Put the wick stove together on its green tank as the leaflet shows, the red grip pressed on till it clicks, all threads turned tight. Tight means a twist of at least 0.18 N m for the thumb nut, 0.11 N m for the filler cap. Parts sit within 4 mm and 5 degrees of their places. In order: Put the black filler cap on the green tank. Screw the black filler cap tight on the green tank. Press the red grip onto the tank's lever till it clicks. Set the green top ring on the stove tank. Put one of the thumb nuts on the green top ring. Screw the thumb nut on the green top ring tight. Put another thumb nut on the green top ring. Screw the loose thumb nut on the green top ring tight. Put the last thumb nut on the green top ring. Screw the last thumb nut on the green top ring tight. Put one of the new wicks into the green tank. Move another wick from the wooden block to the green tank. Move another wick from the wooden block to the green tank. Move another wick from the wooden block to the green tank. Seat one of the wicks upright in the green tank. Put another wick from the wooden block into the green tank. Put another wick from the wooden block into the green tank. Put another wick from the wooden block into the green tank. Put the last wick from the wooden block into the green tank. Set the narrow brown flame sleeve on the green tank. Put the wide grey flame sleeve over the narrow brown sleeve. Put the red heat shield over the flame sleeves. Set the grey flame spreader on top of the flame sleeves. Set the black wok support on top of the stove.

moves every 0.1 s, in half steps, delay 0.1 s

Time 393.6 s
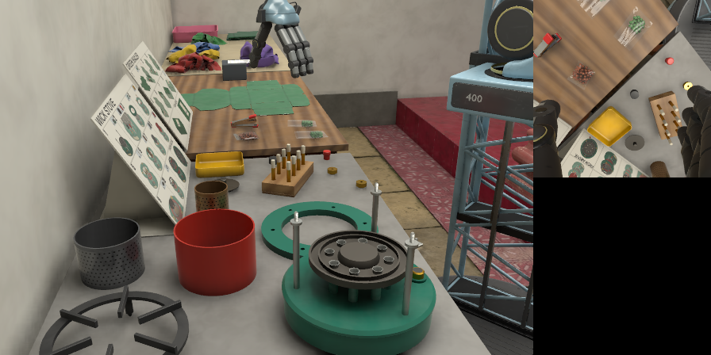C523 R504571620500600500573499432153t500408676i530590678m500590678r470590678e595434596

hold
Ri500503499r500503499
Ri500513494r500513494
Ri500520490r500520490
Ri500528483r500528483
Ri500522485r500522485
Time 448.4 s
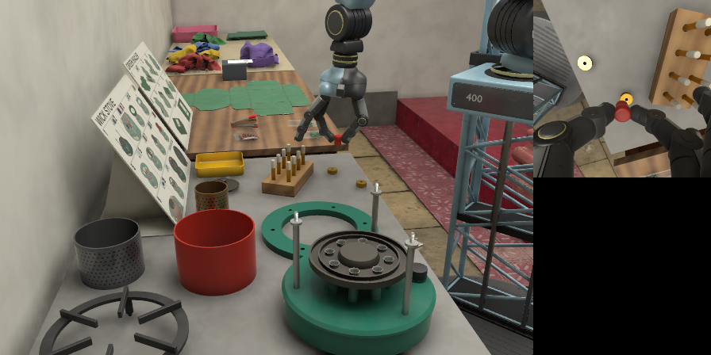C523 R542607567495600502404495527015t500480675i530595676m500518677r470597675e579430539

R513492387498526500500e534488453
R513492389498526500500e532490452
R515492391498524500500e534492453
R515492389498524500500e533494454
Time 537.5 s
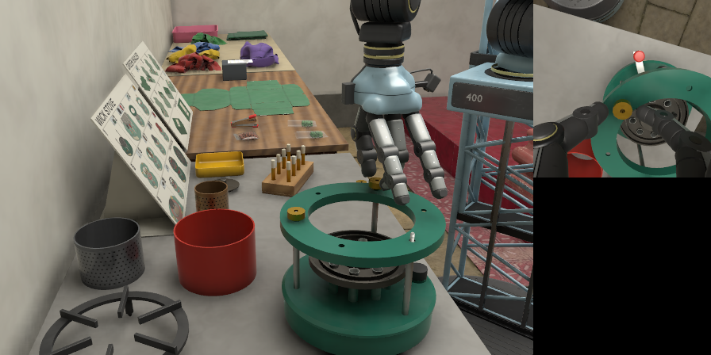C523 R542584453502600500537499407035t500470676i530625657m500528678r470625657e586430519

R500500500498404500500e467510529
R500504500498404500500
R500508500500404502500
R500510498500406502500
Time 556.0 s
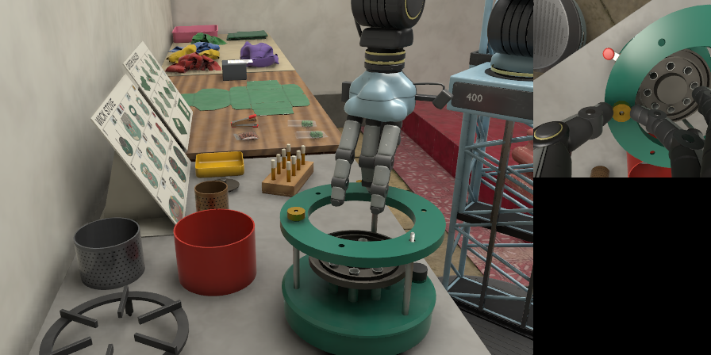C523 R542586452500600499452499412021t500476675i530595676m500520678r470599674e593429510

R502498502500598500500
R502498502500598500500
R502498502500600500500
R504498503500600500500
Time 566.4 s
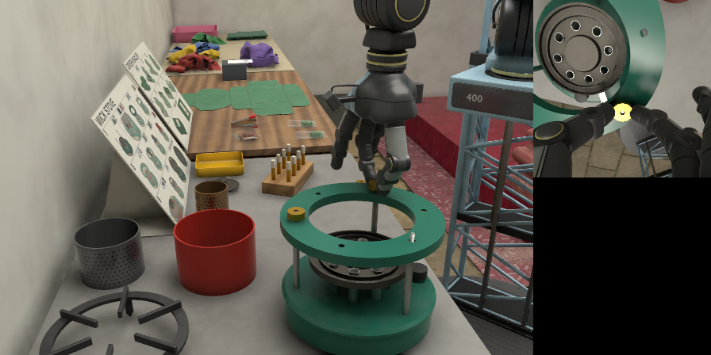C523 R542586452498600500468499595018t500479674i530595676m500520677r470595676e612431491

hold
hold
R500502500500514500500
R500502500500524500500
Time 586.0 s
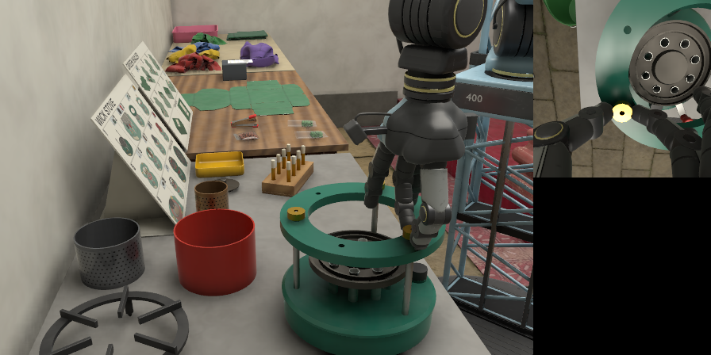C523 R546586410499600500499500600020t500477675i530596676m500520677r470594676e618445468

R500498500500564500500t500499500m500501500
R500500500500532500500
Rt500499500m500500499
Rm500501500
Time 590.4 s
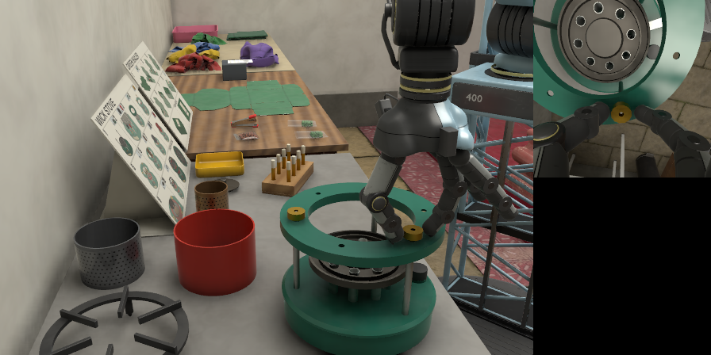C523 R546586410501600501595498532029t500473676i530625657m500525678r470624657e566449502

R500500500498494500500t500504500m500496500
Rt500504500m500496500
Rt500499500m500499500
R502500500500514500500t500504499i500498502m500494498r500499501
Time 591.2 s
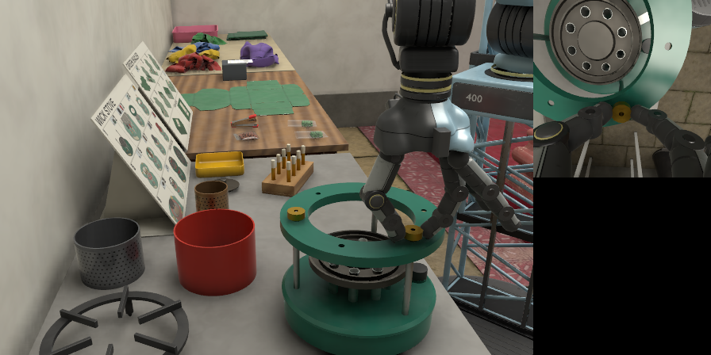C523 R546586410501600500600499503021t500476676i530619662m500520677r470618662e567449502

R502498500500600500500i500492506r500492506
R502498500500600498500i500492505r500492505
R502496500500600498500i500492505r500492505
R500496500500600500500i500492505r500492505
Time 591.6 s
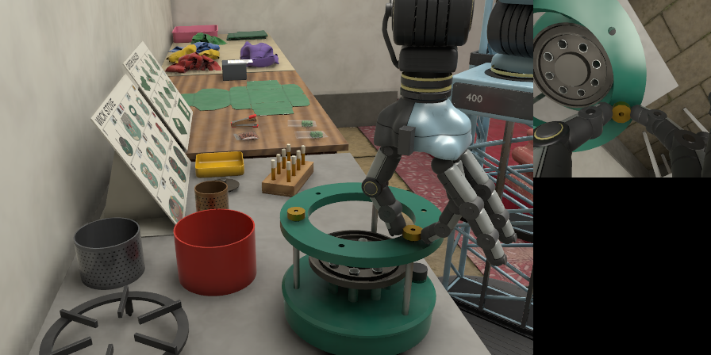C523 R546586410501600499578498437020t500476676i530609669m500520677r470608669e575445497

R502496500500598500500i500492505r500492505
R502496500500598500500
R502496500500600500500
R502496500500600500500
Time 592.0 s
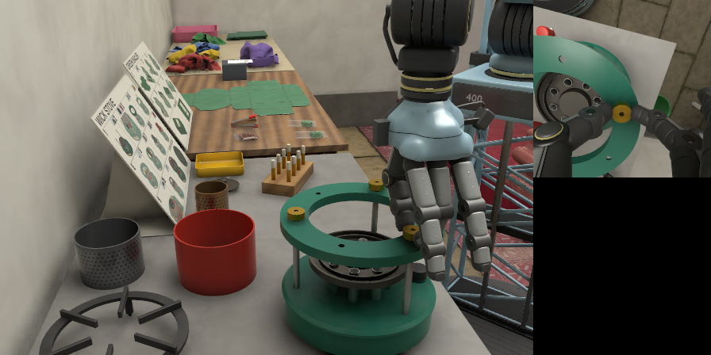C523 R546586410501600499517499402020t500477676i530600674m500520677r470600674e583443493

R502496500498598500500
R502496502498598500500
R502496502500600500500
R502498500500600500500
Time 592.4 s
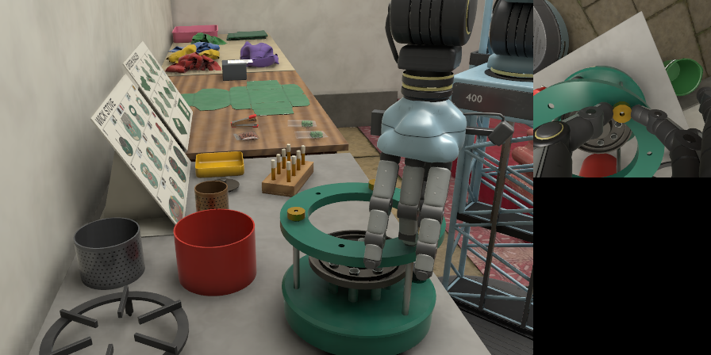C523 R546586410500600498449498414020t500477675i530600675m500521678r470600675e591441488

R502498500500598500500
R502498500500598500500
R502498500500600498500
R502498502500600498500
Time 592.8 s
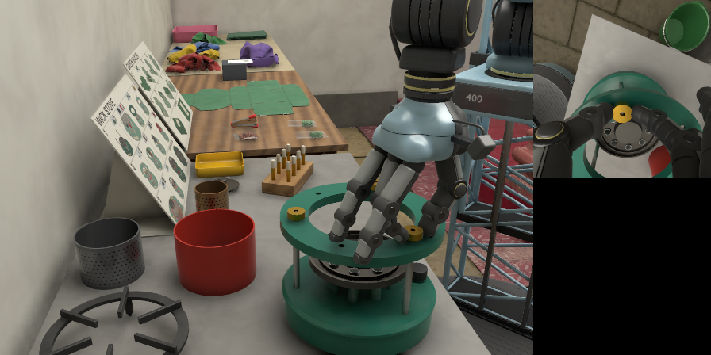C523 R546586410499600499405498469020t500478675i530600675m500521678r470600675e599441483

R502498502500598500500
R504498501500598500500
R504498503500600500500
R502498502500600500500
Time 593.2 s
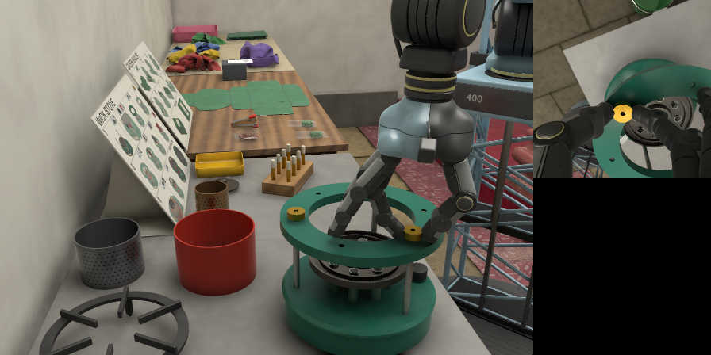C523 R546586410498600500408499539020t500478675i530600675m500522678r470600675e606441477

R504498503500598500500i500499500m500482494r500499500
R504500503500598500500
R504500503500600498500
R504500501500600498500i500497501r500497501
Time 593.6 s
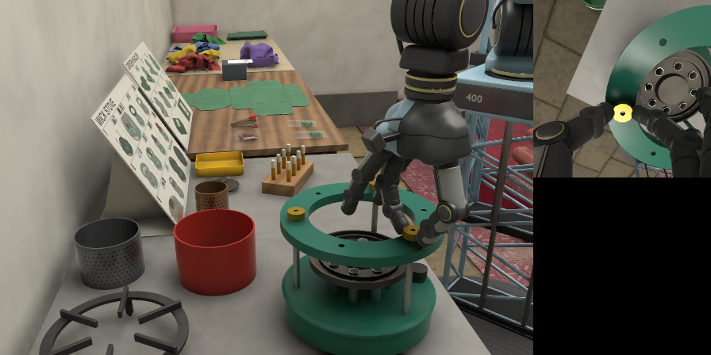C523 R546586410498600500456499590020t500478675i530599675m500521678r470598675e613443472

R504500501500598500500
R504500501500594500500t500506498i500499500m500490497r500499500
R504500501500586498500t500501500i500502499m500499500r500502499
R504500501500564498500t500499500m500501500
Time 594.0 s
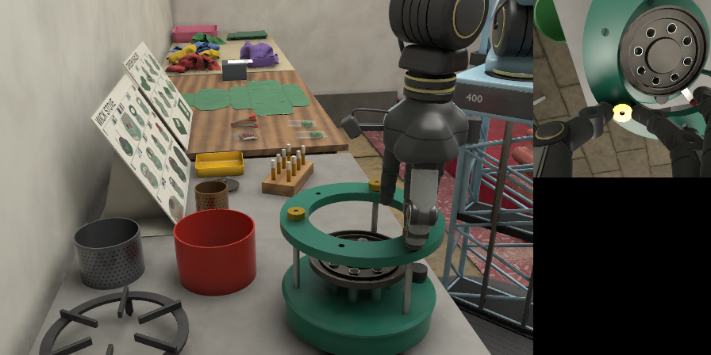C523 R546586410499600501523499597021t500477676i530596676m500521678r470596676e620446466

R504500501500532500500m500501500
hold
R500500502500500500500t500500499m500501499
Rt500496499m500504499
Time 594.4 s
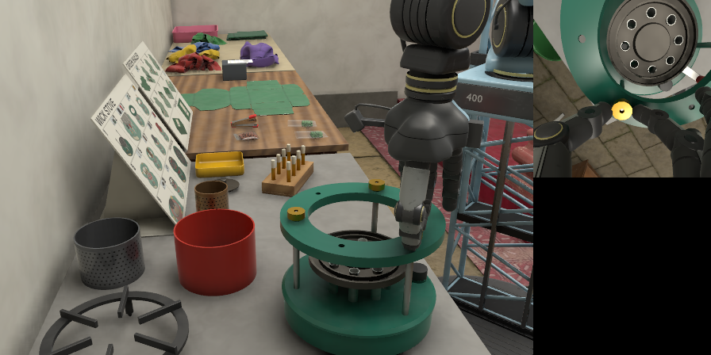C523 R547586410499600501544500590025t500475676i530598675m500523678r470598675e624448464

Rt500494500i500513493m500506500r500513493
Rt500494500i500519489m500504500r500519489
R500498500500496500500t500497500i500518488r500518488
R500496502500480500500i500512491m500501500r500512491
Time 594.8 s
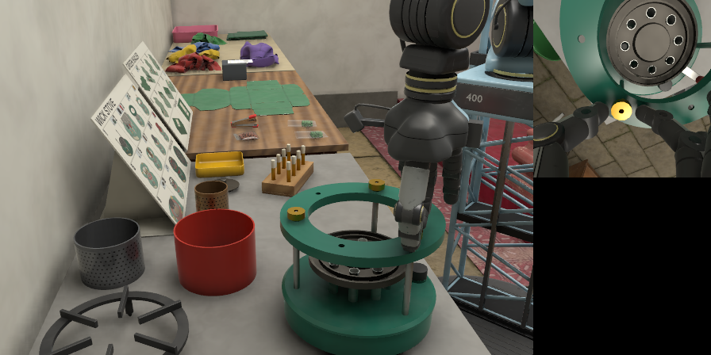C523 R547586410499600501544499590034t500470676i530613667m500528678r470613667e623448464

R498492502500460500500r500509492
R498490502500434500500i500510492
R498492502500414500500r500504496
R500494502500404502500i500505495
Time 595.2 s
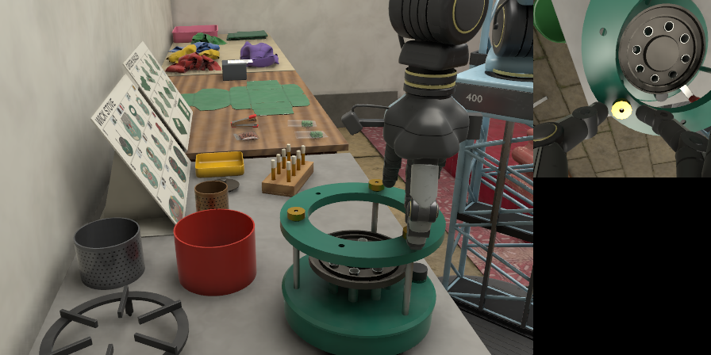C523 R546585410499600501510499600035t500470675i530621660m500528678r470623658e621446466

R500498502500404502500
R500498500500404500500
R498500502500404500500r500501500
R498500502500404500500
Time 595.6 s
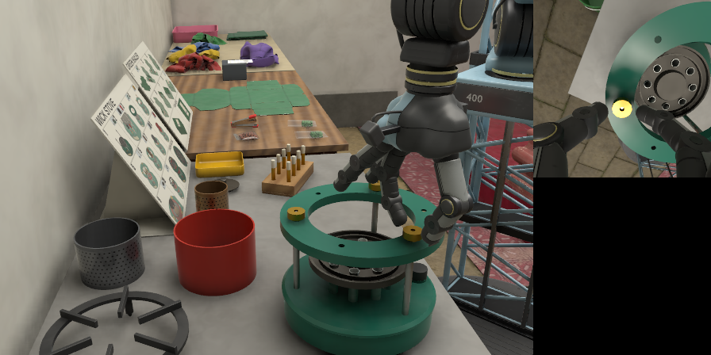C523 R546584410499600500444499583035t500470675i530624657m500528678r470624657e614443472

R500498502498406500500
R500498500498406500500
R500498502500404500500
R500500500500404500500
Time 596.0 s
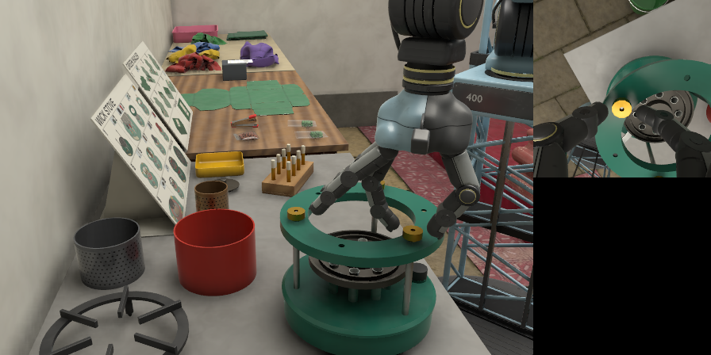C523 R546584411499600499404499528035t500470675i530625657m500528678r470625657e607441478

R500500500500404500500
R498498502500404500500
R498498500498404500500
R500498500498406500500
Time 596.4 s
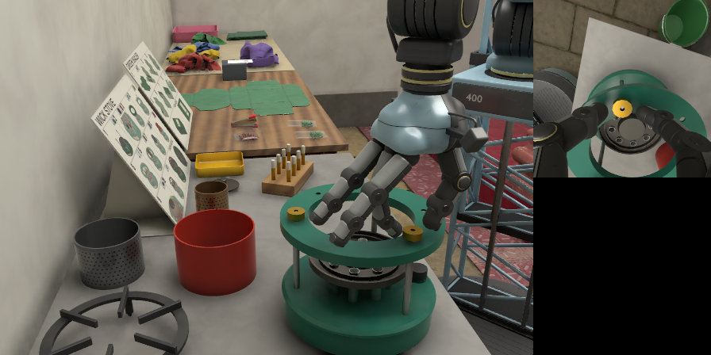C523 R546584411500600499409499460035t500470675i530625657m500528678r470625657e600440483

R500500502500406500500
R500500500500404500500
R498500500500404500500
R498500502500404500500
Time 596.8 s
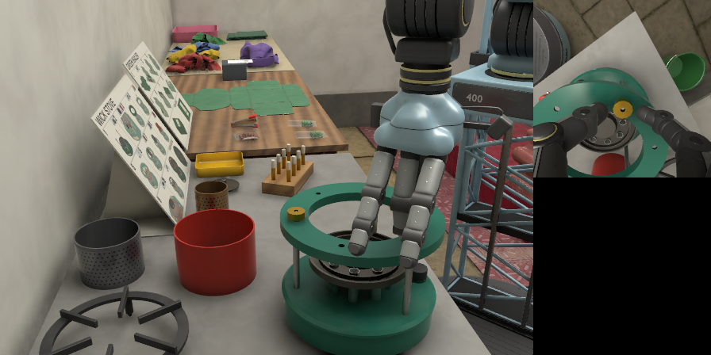C523 R546584410501600498455499411035t500470675i530625657m500528678r470625657e593440488

R500500500500404500500
R500500500500404500500
R500500500498406500500
R500500500498406500500
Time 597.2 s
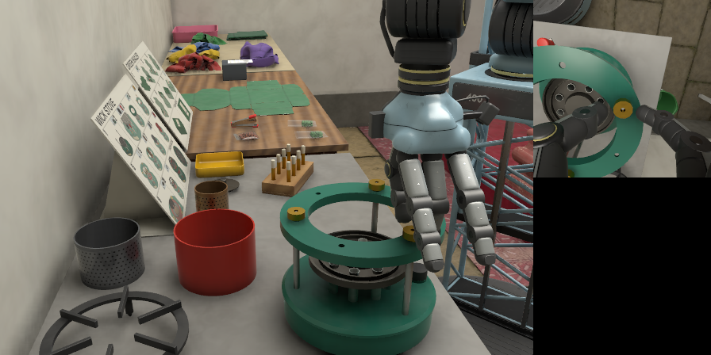C523 R546584411502600499523499403035t500470675i530625657m500528678r470625657e585442492

R500500500500404502500
R500502498500404502500e460514522
R500502500500404500500
R498504502500404500500
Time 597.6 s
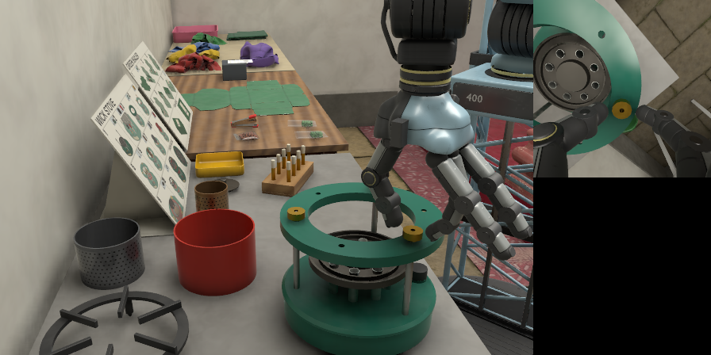C523 R546584410502600500580498440035t500470675i530625657m500528678r470625657e578444496

R500506500500404500500
R502510498500406500500
R500510498500410500500t500501500m500499500
R500506500500424500500t500505500m500495500
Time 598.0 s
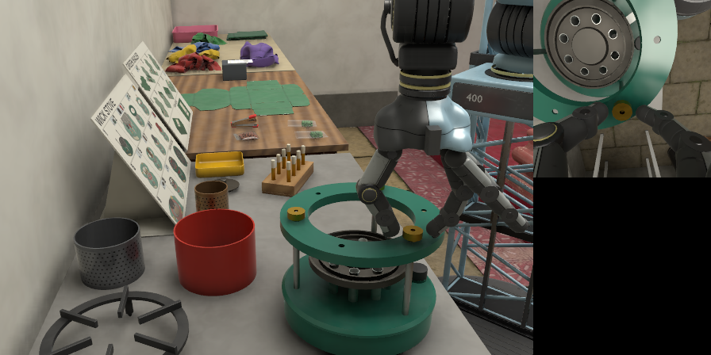C523 R546585410502600501600498504035t500470675i530625657m500528678r470625657e570447500

R502502500498446500500t500508500m500492500
R502500500498472500500t500501500m500498500
Rt500499500
Rt500499500m500499500
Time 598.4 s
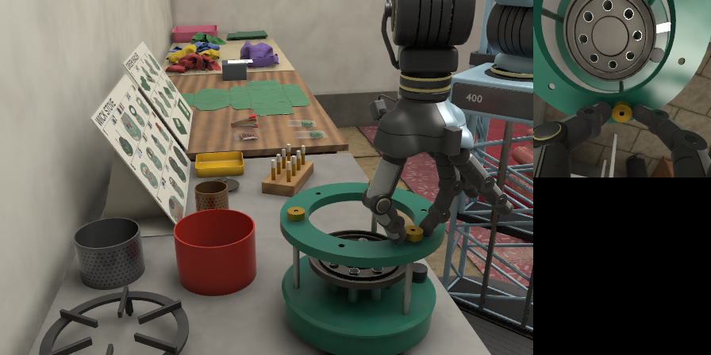C523 R546586410501600501593498537026t500474676i530625657m500523678r470625657e565450503

Rt500499500m500496500
hold
Rm500499500
Rt500504499i500498502m500494498r500499501
Rt500509498i500494505m500488496r500495505
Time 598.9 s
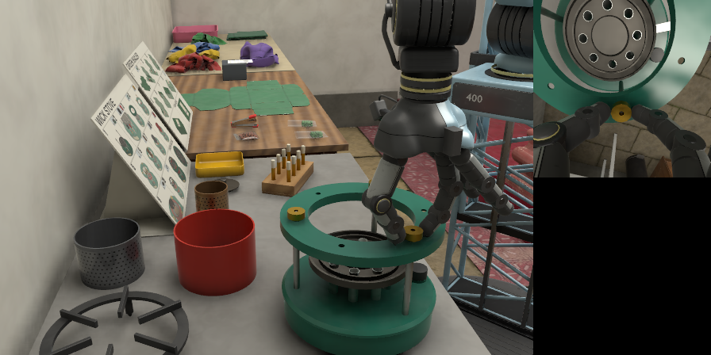C523 R546586410502600501593498536026t500473676i530625657m500522678r470625657e565450503

Rt500511497i500493506m500484494r500491508
R498500500500510500500i500492506r500491507
R500500500500536500500t500510497i500492506m500484494r500492506
R500498500500564500500t500507498i500492506m500488496r500492506
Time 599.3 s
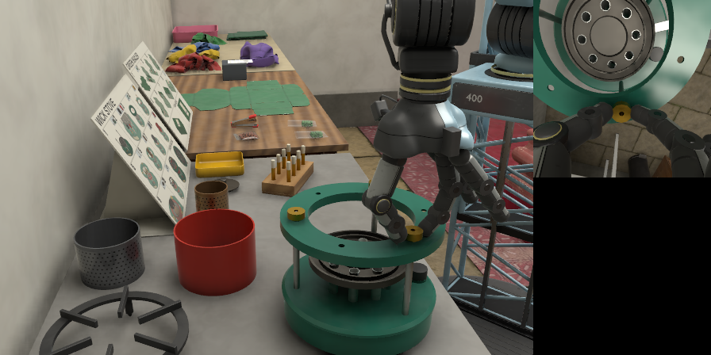C523 R546586410502600501595498532021t500476675i530617663m500520677r470616665e565450503

R500498500500584502500t500508498i500492505m500486495r500492505
R500498500500596502500t500509497i500492505m500484494r500492505
R500498500500600500500t500510497i500492505m500483494
R500498500500600500500i500492505r500493504
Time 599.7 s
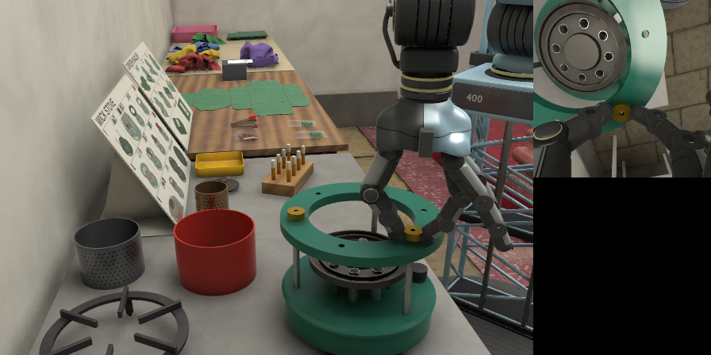C523 R546586410501600500596499471021t500476675i530607670m500520677r470606671e572446499

R500498500500598500500i500492504
R500498500500598500500i500492504r500495503
R500498500500598498500
R500498502500600500500
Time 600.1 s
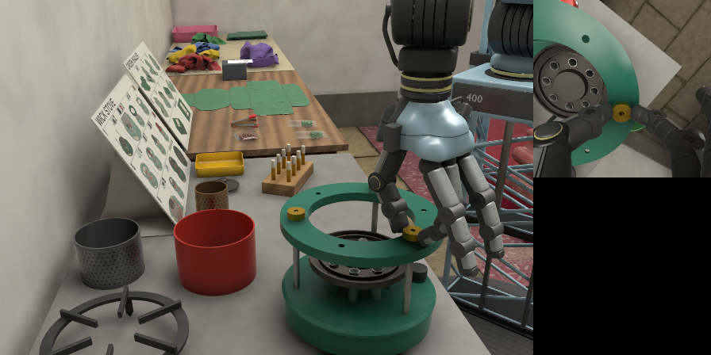C523 R546586410501600499553499415021t500476675i530597675m500520678r470600674e580444494

R500498502500600500500
R500498502500598500500
R500498502500598500500
R500498502500598500500
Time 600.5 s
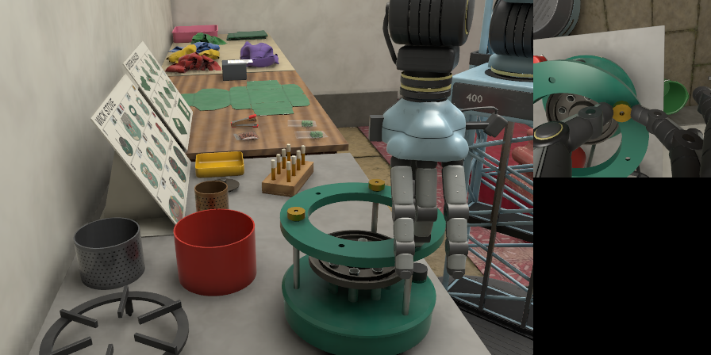C523 R546586410501600499485499401021t500477675i530596676m500520678r470600675e587442490

R500498502500600500500
R500498502498600498500
R502498502498600500500
R502498502500598500500
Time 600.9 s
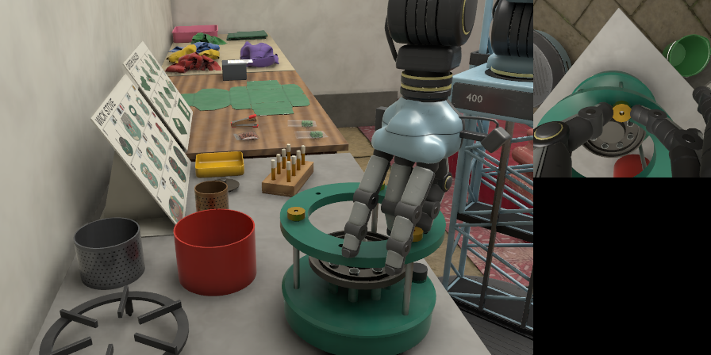C523 R546586410500600498424499436021t500477675i530596676m500520678r470600675e595441485

R502498502500598500500
R502500502500598498500
R502500502500598498500
R502500502500600500500
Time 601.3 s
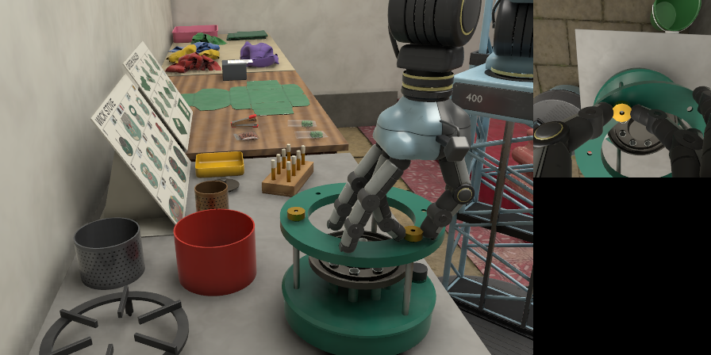C523 R546586410499600498400499501021t500477675i530596676m500520678r470600675e602441480

R502500502500600500500
R502500500500598500500
R502500500500598498500
R504500501500598500500
